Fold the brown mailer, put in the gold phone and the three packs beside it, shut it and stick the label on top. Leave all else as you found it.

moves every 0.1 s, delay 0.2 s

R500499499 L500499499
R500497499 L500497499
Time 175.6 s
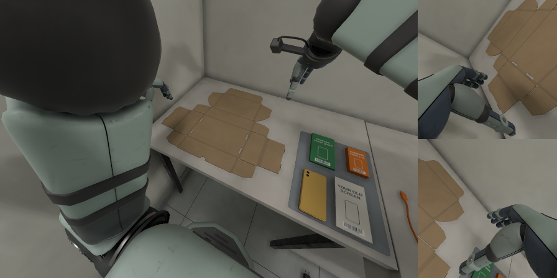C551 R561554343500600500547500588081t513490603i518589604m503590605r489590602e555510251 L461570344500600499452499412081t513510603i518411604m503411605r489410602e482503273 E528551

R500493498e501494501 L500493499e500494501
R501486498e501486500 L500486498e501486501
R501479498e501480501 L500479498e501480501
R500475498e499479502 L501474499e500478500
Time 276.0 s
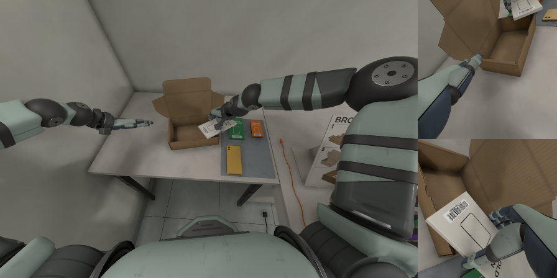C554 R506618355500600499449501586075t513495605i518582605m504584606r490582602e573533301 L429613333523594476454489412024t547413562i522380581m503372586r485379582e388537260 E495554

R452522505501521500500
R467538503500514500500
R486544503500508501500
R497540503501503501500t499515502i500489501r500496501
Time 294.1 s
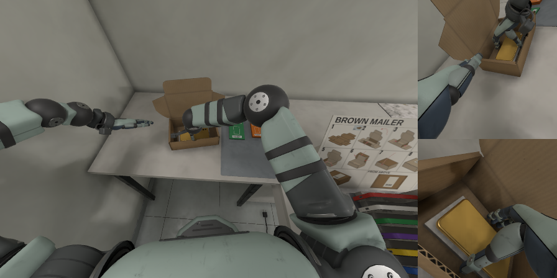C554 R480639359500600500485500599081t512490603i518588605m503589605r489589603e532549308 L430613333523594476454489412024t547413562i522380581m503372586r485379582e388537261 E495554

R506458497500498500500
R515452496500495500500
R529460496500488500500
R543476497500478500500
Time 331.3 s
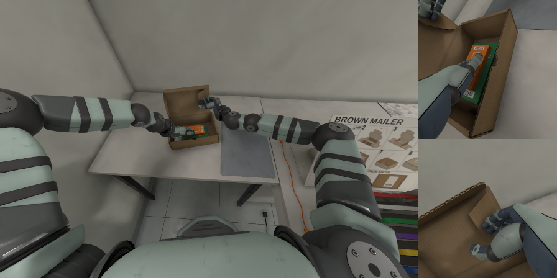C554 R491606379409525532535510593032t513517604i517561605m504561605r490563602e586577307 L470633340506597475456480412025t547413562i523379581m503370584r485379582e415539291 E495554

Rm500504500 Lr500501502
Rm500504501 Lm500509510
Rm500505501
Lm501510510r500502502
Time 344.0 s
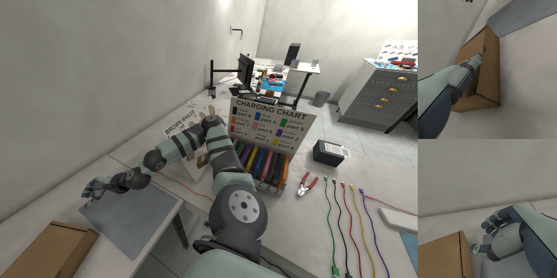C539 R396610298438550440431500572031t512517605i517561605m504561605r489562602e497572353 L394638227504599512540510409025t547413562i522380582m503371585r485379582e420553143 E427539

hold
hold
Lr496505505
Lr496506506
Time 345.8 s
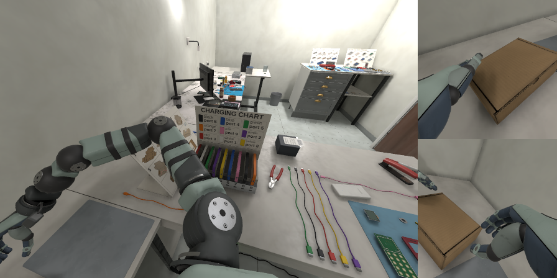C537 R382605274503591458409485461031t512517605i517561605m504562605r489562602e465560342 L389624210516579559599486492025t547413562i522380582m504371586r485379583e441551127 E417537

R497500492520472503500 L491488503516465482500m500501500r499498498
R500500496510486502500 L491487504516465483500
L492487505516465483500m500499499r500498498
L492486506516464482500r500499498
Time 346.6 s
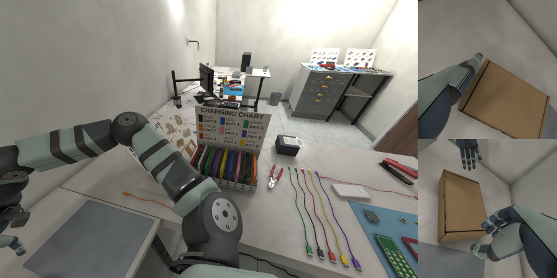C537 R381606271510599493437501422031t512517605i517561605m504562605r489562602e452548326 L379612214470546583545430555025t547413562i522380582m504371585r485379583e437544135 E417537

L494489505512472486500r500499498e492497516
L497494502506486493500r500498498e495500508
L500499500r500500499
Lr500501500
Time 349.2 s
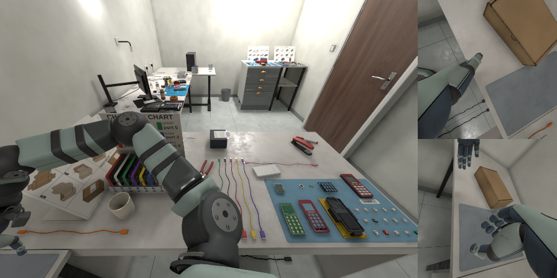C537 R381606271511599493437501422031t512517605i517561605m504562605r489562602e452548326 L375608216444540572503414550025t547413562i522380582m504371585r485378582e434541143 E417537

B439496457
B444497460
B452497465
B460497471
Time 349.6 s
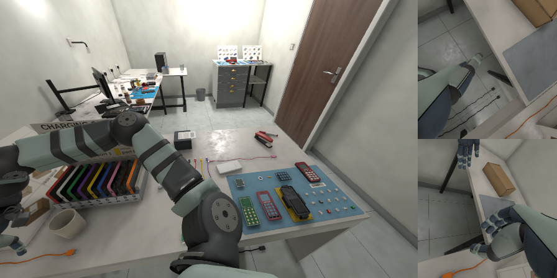C537 R381606271511599493437501422031t512517605i517561605m504562605r489562602e451548326 L374608216444540572503414550025t547413562i522380582m504371585r485378582e434541143 E417537

B468497477
B477498484
B487499491
hold
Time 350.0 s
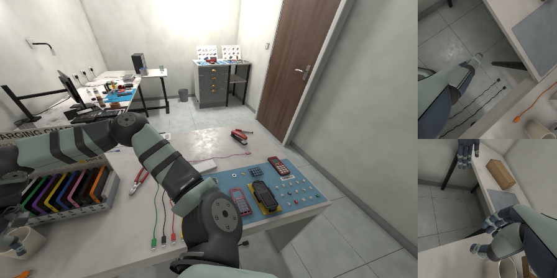C537 R380606271510599493437501422031t512517605i517561605m504562605r489562602e450548326 L374607216444540572503414550025t547413562i522380582m504371585r485378582e433541143 E417537

hold
hold
hold
hold
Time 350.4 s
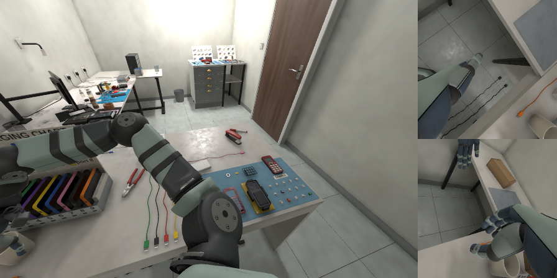C537 R381606272511599493437501422031t512517605i517561605m504562605r489562602e451548326 L374608216444540572503414550025t547413562i522380582m504371585r485378582e434541144 E417537

hold
hold
hold
B500500499
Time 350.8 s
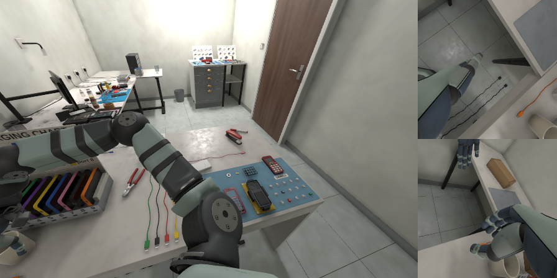C537 R381606271510599493437501422031t512517605i517561605m504562605r489562602e452548326 L375607216444540572503414550025t547413562i522380582m504371585r485378582e434541143 E417537

B500498494
B500495487
B501491479
B501488471
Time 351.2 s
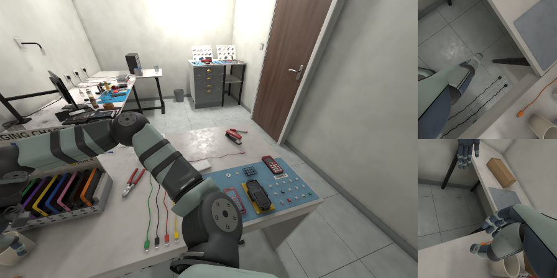C537 R381606272511599493437501422031t512517605i517561605m504562605r489562602e452548327 L375608216444540572503414550025t547413562i522380582m504371585r485378582e434541144 E417537

L501499502 B501485463
B501482456
B501479449
B500477443
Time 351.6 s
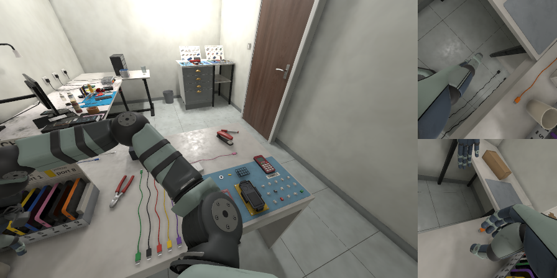C537 R381606272511599493437501422031t512517605i517561605m504562605r489562602e452548327 L375608216444540572503414550025t547413562i522380582m504371585r485378582e434541144 E417537

B500475437
B500473432
B501471428
B501469424
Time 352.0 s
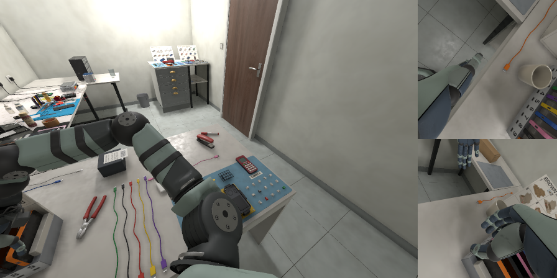C537 R381606272511599493437501422031t512517605i517561605m504562605r489562602e452548327 L375608216444540572503414550025t547413562i522380582m504371585r485378582e434541144 E417537

B500468420
B500467417
B500466415
B500465414
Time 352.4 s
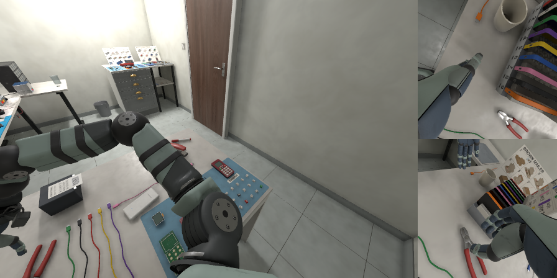C537 R381606272511599493437501422031t512517605i517561605m504562605r489562602e452548326 L375608216444540572503414550025t547413562i522380582m504371585r485378582e435541143 E417537

B500465415
B500466416
B500466416
B500467418
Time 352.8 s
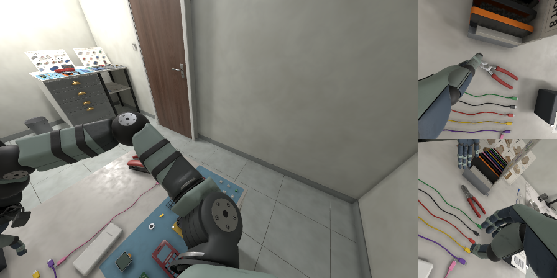C537 R381606271511599493437501422031t512517605i517561605m504562605r489562602e452548326 L375608216444540572503414550025t547413562i522380582m504371585r485378582e434541143 E417537

B500468421
B500470424
B500471429
B500473434
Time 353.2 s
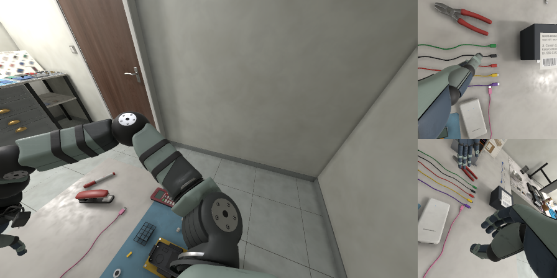C537 R381606271511599493437501422031t512517605i517561605m504562605r489562602e452548326 L375608216444540572503414550025t547413562i522380582m504371585r485378582e434541143 E417537

B501476440
B501479445
B501481451
B500483459
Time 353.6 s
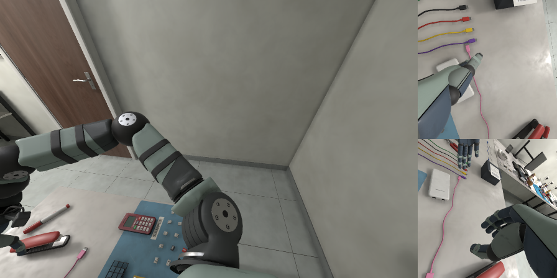C537 R381606271510599493437501422031t512517605i517561605m504562605r489562602e452548326 L375607216444540572503414551025t547413562i522380582m504371585r485378582e434541143 E417537

B500486465
B501489473
B501492481
B500496490
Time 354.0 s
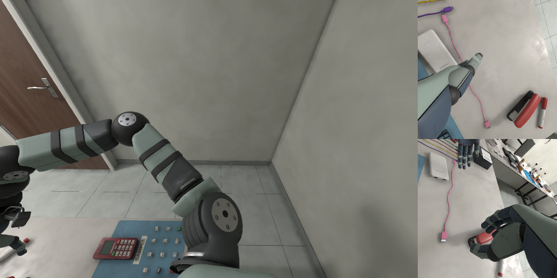C537 R381606271511599493437501422031t512517605i517561605m504562605r489562602e452548326 L375608216444541572503414550025t547413562i522380582m504371585r485378582e434541143 E417537

hold
hold
hold
R501499500
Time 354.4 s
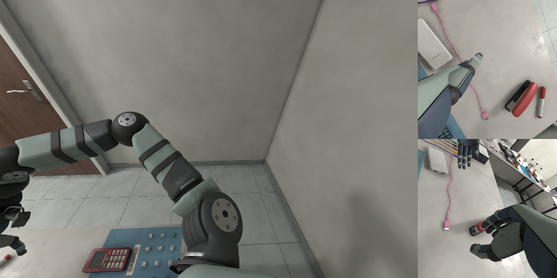C537 R381606271511599493437501422031t512517605i517561605m504562605r489562602e452548326 L375608216444541572503414550025t547413562i522380582m504371585r485378582e434541143 E417537

hold
hold
hold
hold
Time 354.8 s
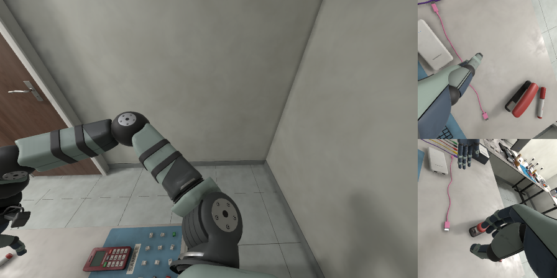C537 R381606271511599493437501422031t512517605i517561605m504562605r489562602e452548326 L375608216444540572503414550025t547413562i522380582m504371585r485378582e434541143 E417537

E510502
E532505
E562509
E594514
E622518
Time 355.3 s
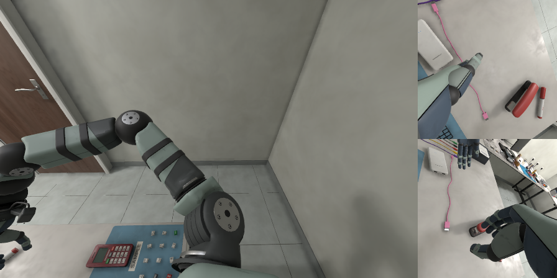C537 R383606276510599492434501425031t512517605i517561605m504562605r489562602e456548328 L374607221447540574505414550025t547413562i522380582m504371585r485378582e431541146 E419538

E644521
E658523
E662524
E660524
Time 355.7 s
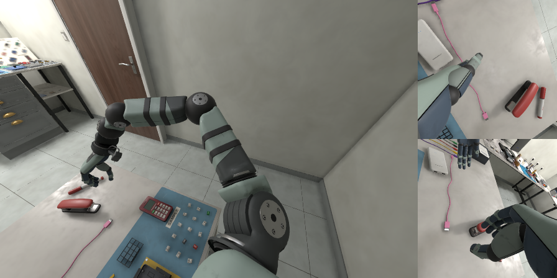C541 R417604324506599489407501462031t512517605i517561605m504562605r489562602e505546338 L384606279486540590527414543025t547413562i522380582m504371585r485378582e401539187 E446541

E647522
E626519
E598515
E565510
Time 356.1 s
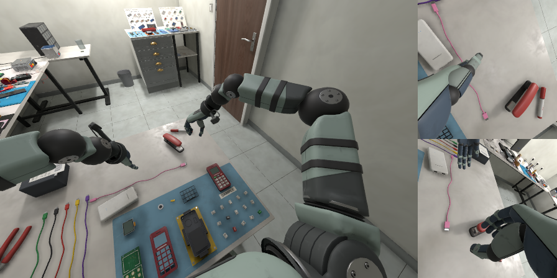C547 R496602357497599488404501529031t512517605i517561605m504562605r489562602e573544312 L442604342546540579548414516025t547413562i522380582m504371585r485378582e397537260 E485547

hold
hold
hold
hold
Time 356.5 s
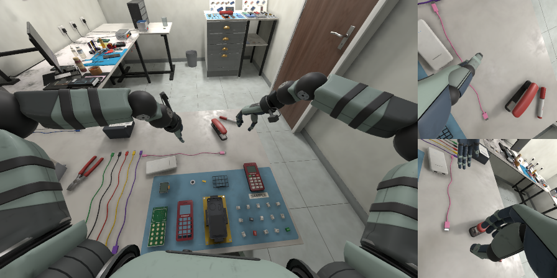C550 R539601352493599489420501560031t512517605i517561605m504562605r489562602e597543284 L483603356570540559550414499025t547413562i522380582m504371585r485378582e413536294 E505550

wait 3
Lt503502501
Lt519518508i499502502m500503502
Lt524546522i497506506m500508505r501503502
Lt507573531i496509507m500511504r503504503
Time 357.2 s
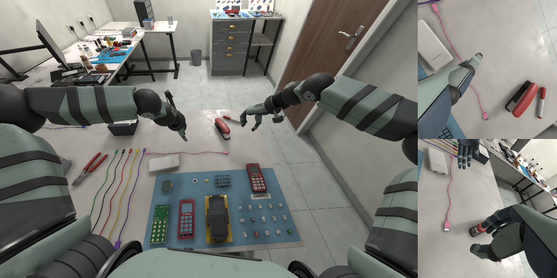C550 R541601351493599489421501561031t512517605i517561605m504562605r489562602e597543282 L485603357571540558550414498025t547413562i522380582m504371585r485378582e414536296 E506550

Lt471587526m500514503r504508504
Lt445577508i498504503r503505502
Lt455548496
Lt474524490r500503501
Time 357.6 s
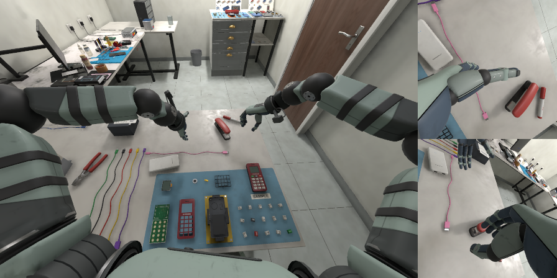C550 R541601351493599489421501561031t512517605i517561605m504562605r489562602e597543282 L485603357571540558550414498081t561482595i519388589m504384591r488384586e414536296 E506550

Lt490509494
Lt498504496r500502501
L498499499500499500500t497500499i500504503m500503502r500502502
L484501500500489499500t498496503i500507505m500506504r500505504
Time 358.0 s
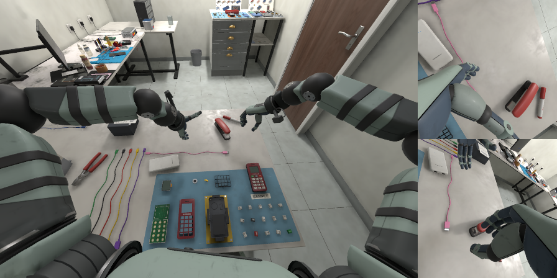C550 R541601351493599489421501561031t512517605i517561605m504562605r489562602e597543282 L485603357571540558550414498081t515530591i518389590m504389591r489389587e414536296 E506550

L466503502501478497500t498492506i500510507m500509507r500508507
L453504503501469495500t500490508i500511508m500511508r500510508
L447504504501465495500t500491506i500511507m500511507r500511508
L446504505501463495500t500494504i500512507m500511507r500511507
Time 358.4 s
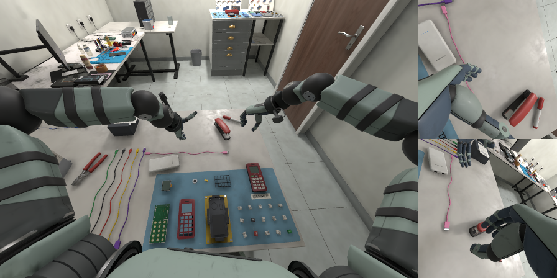C550 R541601351493599489421501561031t512517605i517561605m504562605r489562602e597543282 L478603357562539568548413506081t513527593i518396595m504394595r489393591e412536294 E506550

L446504506501463496500t500495502i500511505m499511505r500511505
L446504507501463495500t500495503i500511504m499512503r500511503
L447504507501463495500t500494503i500511502m500512501r500511501
L448505509501462495500t500493503i500508500m500511500r500510501e505507508
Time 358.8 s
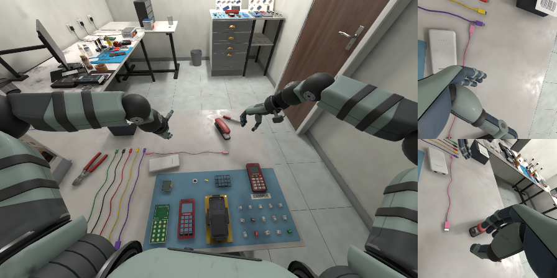C550 R541601352493599489421501561031t512517605i517561605m504562605r489562602e598543282 L454605361521535591533409527081t513518599i518410604m504408604r489407601e408537292 E506550

L450507513501464495500t500493503i500508500m500510500r500510500e507510511
L455514523503473494500t500492502i500508500m500510500r500510500e502516511
L459520533506484493500t500491501i500510500m500511500r500511500
L465525539508492493500t500491501i500511500m500511500r500511500
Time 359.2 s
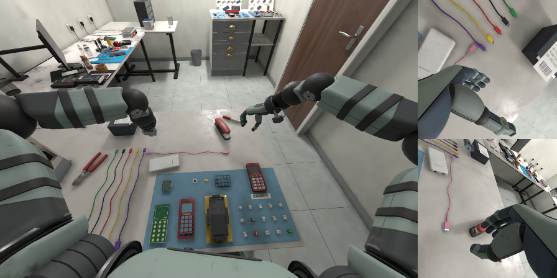C550 R541601352493599489421501561031t512517605i517561605m504562605r489562602e598543282 L430608365474534590508408537075t513510603i518422605m503422605r489420602e409539294 E506550

L470525541509496494500t500491500i500511500m500507500r500511500
L479520534507498495500t500490500i500505500m500505500r500505500
L487514524505500497500t500489500i500504500m500504500r500504500
L495507512503501498500t500489500
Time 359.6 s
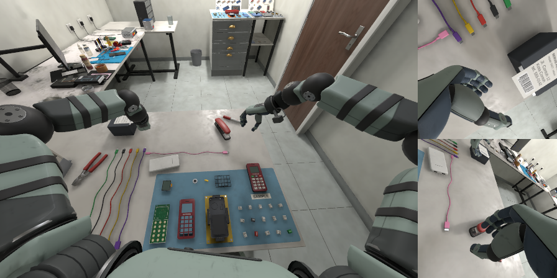C550 R541601351493599489421501561031t512517605i517561605m504562605r489562602e598543282 L415618381461529588493404528052t513499605i518435605m503435605r489434602e407549297 E506550

Lt500498500i500501500m500501500
L500498499501500500500t500493499i500505499m500503499
Lt500499500i500501500m500501500
L500500499t500496500i500499500m500500501
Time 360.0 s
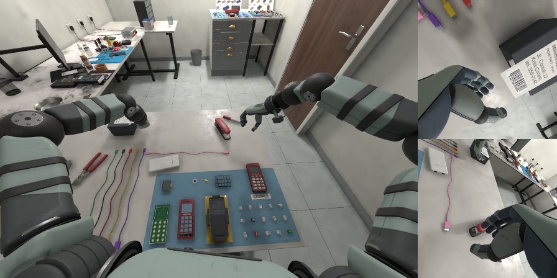C550 R541601351493599489421501561031t512517605i517561605m504562605r489562602e598543282 L411622388462526589489404524037t513488605i518439605m503439605r489438602e407553299 E506550

L496506504t500494499i500501500m500501500
L489513509500501500500t500489498i500506499m500503499r500506500
L483514509t500498500i500502500m500503500r500503500
L480511507t500498501i500503501m500504501r500505500
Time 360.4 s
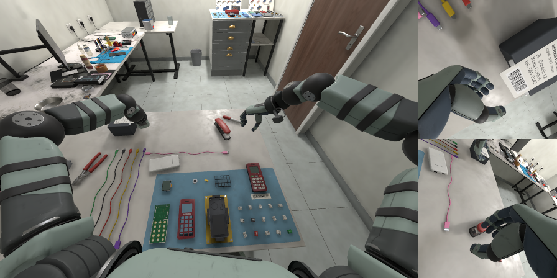C550 R541601351493599489421501561031t512517605i517561605m504562605r489562602e598543282 L410623389461526589490403523032t513484604i518440605m503439605r489438602e407553299 E506550

L481505503t500499501i500503500m500504500r500504500
L485501499t500497500i500504500m500504500r500504500
L492499498t500496500
Lt500496499i500502499
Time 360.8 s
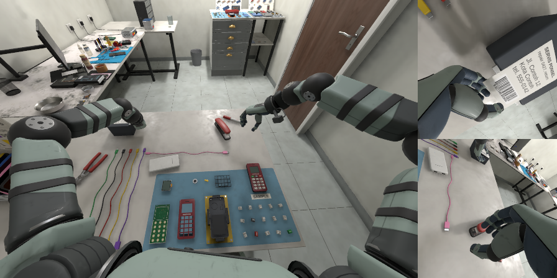C550 R541601351493599489421501561031t512517605i517561605m504562605r489562602e598543282 L402628392462526589490403524022t513479604i518444606m503444606r489444602e407557300 E506550

Lt500501500i500500501
L500499499t500498500i500501500m500502500r500502500
Lt500497501i500504501m500505500r500505500
Li500506500m500505500
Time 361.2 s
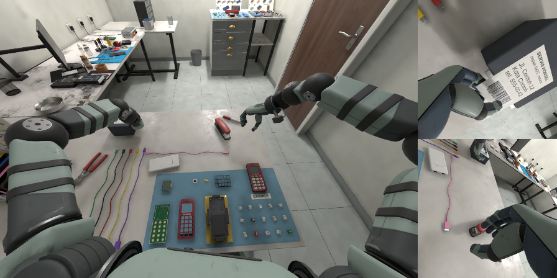C550 R541601351493599489421501561031t512517605i517561605m504562605r489562602e598543282 L400628392462526589490403524017t513476604i518447605m503447605r489446602e406558299 E506550

Lt500496500i500506500m500505500r500505500
Lt500494500i500507500m500506500r500505500
Li500506500m500506500r500505500
Lt500495500i500505499m500505500r500505500
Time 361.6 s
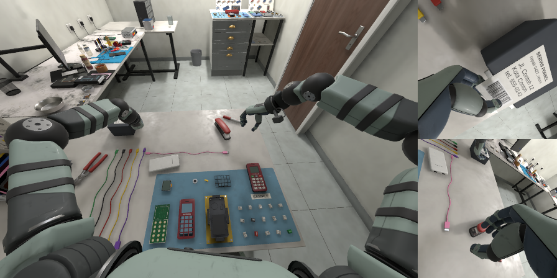C550 R541601351493599489421501561031t512517605i517561605m504562605r489562602e598543282 L400628392462526589490403524007t513472605i518453606m503452606r489452602e406558299 E506550

Lt499495499r500504500
Lt500496499i500504499m500501499r500505500
Lt501491497i499506498m500502498r500505500
Lt501487494i499509496m500504497
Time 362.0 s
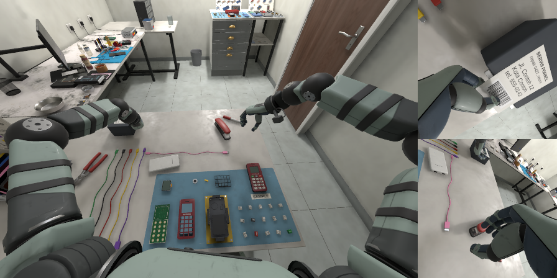C550 R541601351493599489421501561031t512517605i517561605m504562605r489562602e598543282 L400628392462526589490403524000t513468605i518457606m503457606r489457602e406558299 E506550

Lt501486494i499509496
Li499510496m501505498
hold
hold
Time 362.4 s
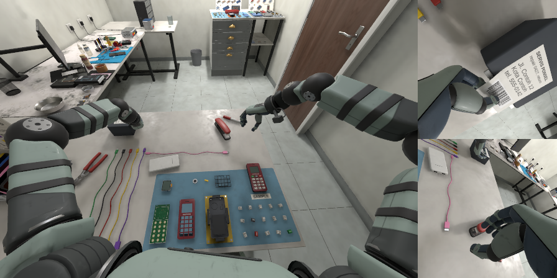C550 R541601351493599489421501561031t512517605i517561605m504562605r489562602e598543282 L400628392462526589490403524000t513466604i518458605m503458605r489462602e406558299 E506550

hold
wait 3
L501498498
hold
hold
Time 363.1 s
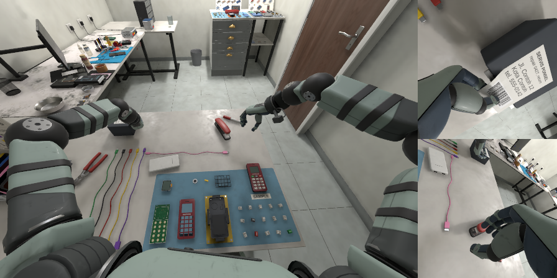C550 R541601351493599489421501561031t512517605i517561605m504562605r489562602e598543282 L400628392462526589490403524000t513466604i518458605m504458605r489462602e406558299 E506550

L502499498
hold
L502497498
L503494498
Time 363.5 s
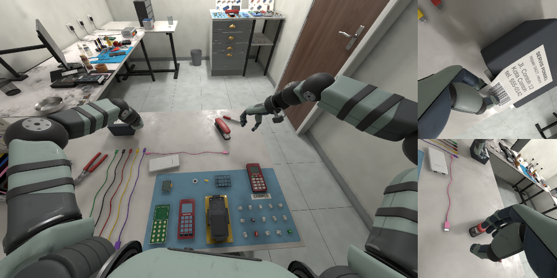C550 R541601351493599489421501561031t512517605i517561605m504562605r489562602e598543282 L400628392462526589490403524000t513467604i518458605m504458605r489462602e406557299 E506550

L504491498
L505490498
L505484499
L506474499
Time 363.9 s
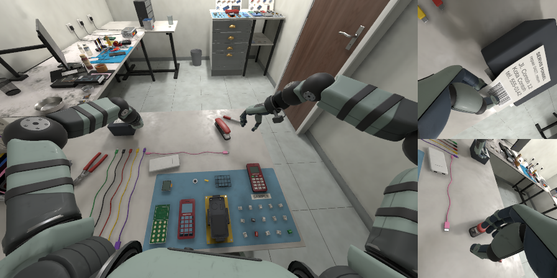C550 R541601351493599489421501561031t512517605i517561605m504562605r489562602e598543282 L401626392462526589490403524000t513467604i518458605m504458605r489462602e406557299 E506550

L512464494
L520459483
L527462472
L531469464
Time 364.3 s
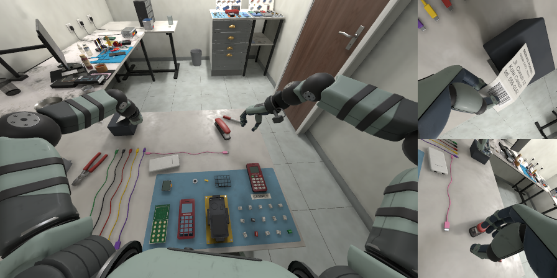C550 R541601351493599489421501561031t512517605i517561605m504562605r489562602e598543282 L404616391462526589490403524000t513467604i518458605m504458605r489462602e406551297 E506550

L535475462500504500500
L538481464499512500500
L542486468499521500500
L546490473500528500500
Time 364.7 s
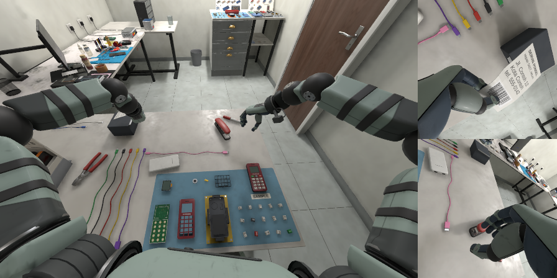C550 R541601351493599489421501561031t512517605i517561605m504562605r489562602e598543282 L416603378465526590490403524000t513467604i518458605m504458605r489462602e403542291 E506550

L548493476500532500500
L548494478500534500500
L548494479500534500500
L549493479500534500500
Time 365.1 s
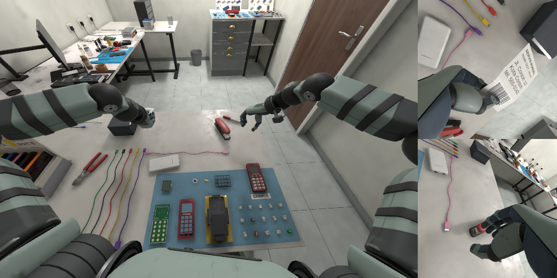C550 R541601352493599489421501561031t512517605i517561605m504562605r489562602e598543282 L437598367500526597500403526000t513467604i518458605m504458605r489462602e397541284 E506550

L549493479500534500500
L549494480500534500500
L549494481500534500500e506501508
L550493482500534500500t502487495e510500513
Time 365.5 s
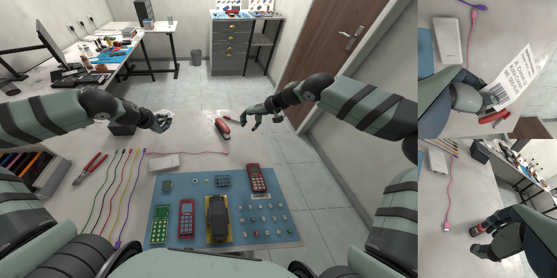C550 R541601352493599489421501561031t512517605i517561605m504562605r489562602e598543282 L459596357546526585512403523000t513467604i518458605m504458605r489462602e394542281 E506550

L549493483500533500500
L547494483500531500500
L541495485500527500500
L530496489500520500500
